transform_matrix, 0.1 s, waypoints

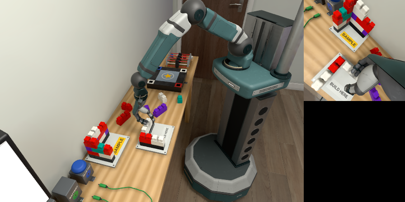R 575 41 122, -47 37 -80, 64 -49 -60, 35, tips 15 19 125, 21 69 124, 5 69 123. Base. Camera 765 744 845, -23 -74 -63, -94 34 -6
matrix: 0.614 0.636 -0.467 0.575 0.789 -0.491 0.370 0.041 0.006 -0.596 -0.803 0.122; gripper: 0.035; thumb: 0.015 0.019 0.125; index: 0.021 0.069 0.124; middle: 0.005 0.069 0.123
base: 0.000 0.000 0.000

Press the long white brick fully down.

matrix: 0.617 0.636 -0.464 0.575 0.787 -0.493 0.370 0.040 0.007 -0.593 -0.805 0.109; gripper: 0.044; index: 0.022 0.079 0.126; middle: 0.004 0.079 0.126
